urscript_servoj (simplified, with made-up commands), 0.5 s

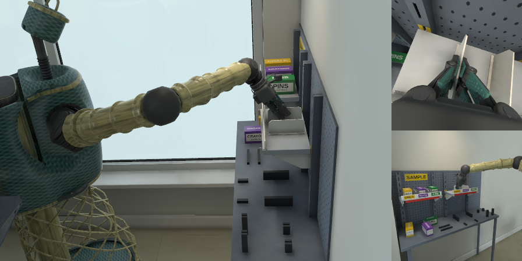R joints 135 56 45 100 79 68 72, 843 -471 1098, 50 -29 -82, -50 -87 1, 2. Torso joints 591. Base. Camera -29 -1779 1898, 32 82 -48, 91 -40 -9
servoj([2.3617, 0.9687, 0.7879, 1.7487, 1.3720, 1.1841, 1.2586])
rq_move(250)
set_torso([0.591])
set_base([0.000, 0.000, 0.0000])

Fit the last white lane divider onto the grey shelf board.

servoj([2.3619, 0.9695, 0.7880, 1.7481, 1.3732, 1.1839, 1.2572])
rq_move(157)
set_base([0.000, 0.000, -0.0004])
